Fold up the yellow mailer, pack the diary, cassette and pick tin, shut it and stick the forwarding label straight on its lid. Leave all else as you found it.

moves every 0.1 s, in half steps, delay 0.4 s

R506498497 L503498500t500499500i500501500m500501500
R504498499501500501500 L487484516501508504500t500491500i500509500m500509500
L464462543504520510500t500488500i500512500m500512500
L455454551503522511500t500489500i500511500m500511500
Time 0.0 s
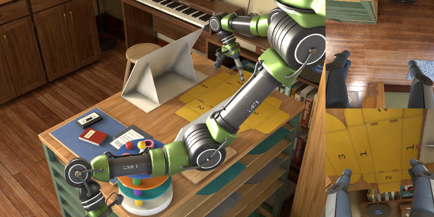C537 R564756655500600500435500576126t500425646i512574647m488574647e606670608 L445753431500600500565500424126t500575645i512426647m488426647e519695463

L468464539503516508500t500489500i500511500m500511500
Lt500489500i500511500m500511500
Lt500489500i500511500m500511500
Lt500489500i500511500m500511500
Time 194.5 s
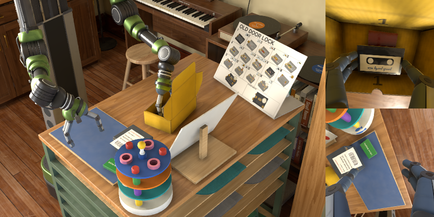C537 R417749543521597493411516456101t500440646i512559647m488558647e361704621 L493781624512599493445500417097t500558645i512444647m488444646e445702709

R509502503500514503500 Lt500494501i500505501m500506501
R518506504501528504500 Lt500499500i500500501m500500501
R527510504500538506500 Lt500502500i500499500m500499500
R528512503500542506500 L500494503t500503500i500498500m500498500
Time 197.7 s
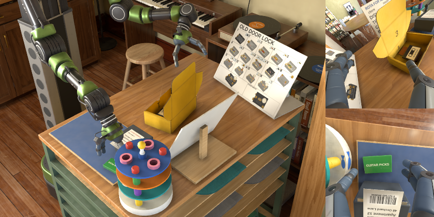C537 R439776541492599489418500558101t500440646i512559647m488558647e376702624 L521740663526542413410542493122t500570645i512431647m488431647e440712739

hold
hold
R499498499
hold
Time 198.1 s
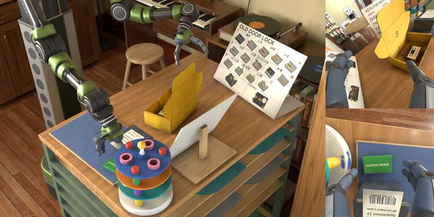C537 R439776541492599489418500558101t500440646i512559647m488558647e376702624 L521739663526542413410543494122t500570645i512431647m488431647e440712739

hold
hold
hold
R503508500t500504500i500496500m500496500 Lt500491500i500507500m500508500
R504518499 Lt500487500i500511500m500512500
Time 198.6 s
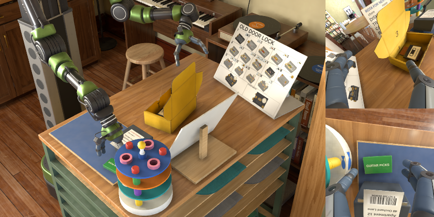C537 R439776541492599489418500558101t500440646i512559647m488558647e376701623 L521739663526542413410543494122t500570645i512431647m488431647e440712739

R506530497t500504500i500496500m500496500 Lt500488500i500511500m500511500
R504536499t500504500i500495500m500496500 Lt500488500i500510499m500511500
R504536499t500504500m500496500 Lt500488500i500510499m500512500
R501530501t500504500i500495500m500496500 Lt500488500i500511500m500511500
R499520501t500504500i500495500m500495500 Lt500488500i500512500m500511500
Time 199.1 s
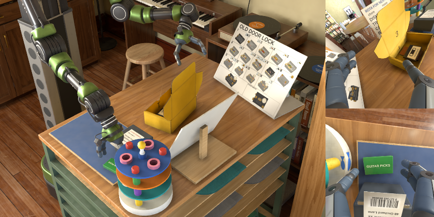C537 R440778540492599489418500558094t500444646i512555647m488555647e377700622 L521739663526542413410543494100t500559645i512441647m488442647e440712739

R499508501t500504500i500495500m500495500 Lt500488500i500512500m500512500
Rt500504500i500495500m500495500 Lt500488500i500512500m500512500
Rt500505500i500495500m500495500 Lt500488500i500512500m500512500
Ri500495500 Lt500488500i500512500m500512500
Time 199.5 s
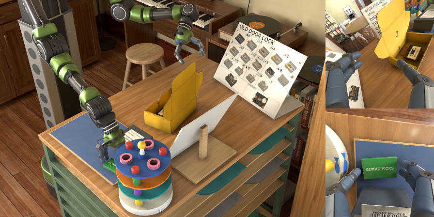C537 R441784540492599489418500558084t500448646i512550647m488550647e379698620 L521739663526542413410543494073t500544645i512454647m488455647e440712739

Rt500499500i500501500m500495500 Lt500489500i500512500m500512500
Rm500495500 Lt500495500i500511500m500506500
Rm500495500 Lt500496500i500505500m500506500
Rm500495500 Li500501500m500502500
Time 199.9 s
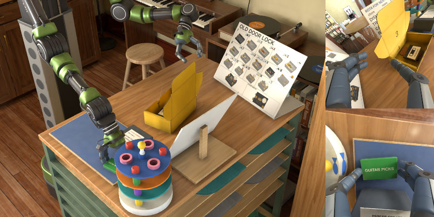C537 R441784540492599489418500557078t500452646i512546647m488548646e380698620 L521739663526542413410543494043t500529646i512468647m488469647e440712739

R499496501m500494500 Lt500494499i500502499m500504499
R499482501 Lt500499500i500502500m500502500
R497460503t500502500i500498500m500499500 Lt500501500m500501500
R494436503t500508500i500495500m500497500
R494416506t500513500i500492500m500494500
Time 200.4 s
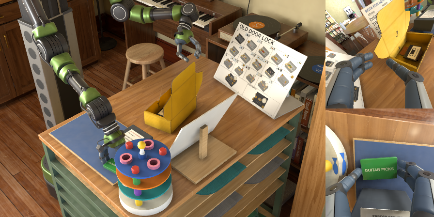C537 R441784540492599489418500557079t500450646i512547647m488546646e380698620 L521739663526542413410543494028t500522646i512477647m488477647e440712739

R496396518500492500500i500492500m500491500
R503386537500482500500t500512499i500490499m500489499
R519402572500462500500
R534430603500444500500
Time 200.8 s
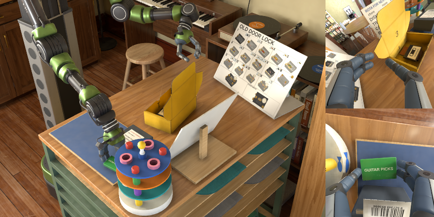C537 R440778540492599489418500557076t500452646i512546647m488545646e377701623 L521739663526542413410543494026t500522645i512479647m488479647e440712739

R544460627500430500500i500491500
R550480638500424500500
R551490642500420500500
R554494642500420500500
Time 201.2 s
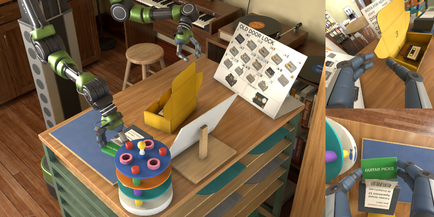C537 R442762547494599488412501547075t500453645i512545646m488544646e373705630 L521739663526542413410543494026t500522645i512479647m488479647e440712739

R560498639500422500500
R565500636503424500500
R571502634503428500500
R575502629503432500500
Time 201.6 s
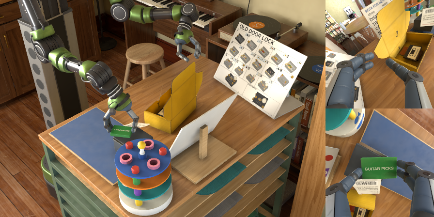C537 R450758568499599485400500508075t500453645i512546647m488544646e370709639 L521739663526542413410543494026t500522645i512479647m488479647e440712739

R582504625501436499500
R588504622501438499500
R589506621501440499500
R590504619500440500500
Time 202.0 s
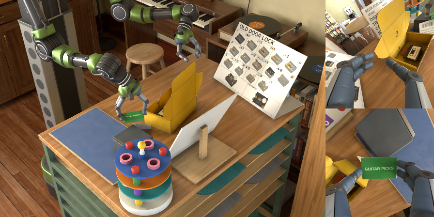C537 R460758590504599486406500467075t500453645i512546647m488544646e372709643 L521739663526542413410543494026t500522645i512479647m488479647e440712739

R590506619500442500500
R585504614501444499500
R562502583501460499500
hold
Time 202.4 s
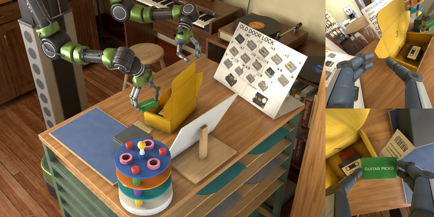C537 R475759609509599489422500437075t500453645i512545647m488544646e380707644 L521739663526542413410543494026t500522645i512479647m488479647e440712739

R510498518
hold
hold
hold
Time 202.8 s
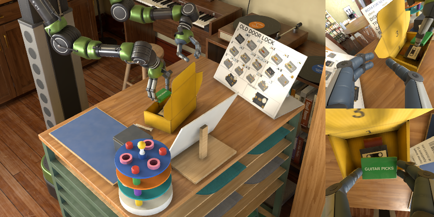C537 R488760626511599492443500418075t500453645i512545647m488544646e390703646 L521739663526542413410543494026t500522645i512479647m488479647e440712739

hold
hold
R496500499 L499498499
hold
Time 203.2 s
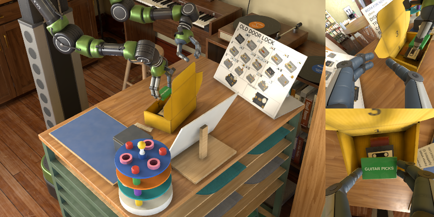C537 R488760627512599492445500417075t500453645i512545647m488544646e390702646 L521739663526542413410543494026t500522645i512479647m488479647e440712739

hold
hold
hold
R515534487500498500500
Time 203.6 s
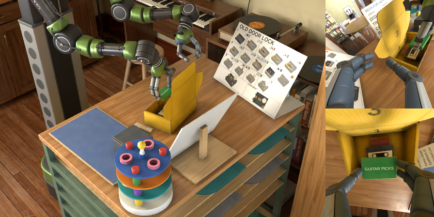C537 R488760627512599492445500417075t500453645i512545647m488544646e390702646 L521739663526542413410543494026t500522645i512479647m488479647e440712739

R529568476
R531588474
R518590484
R506572494
R497554500
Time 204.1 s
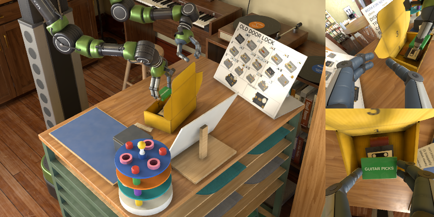C537 R489763626512599492445500417075t500453645i512545647m488544646e393701644 L521739663526542413410543494026t500522645i512479647m488479647e440712739

hold
R496514501
hold
hold
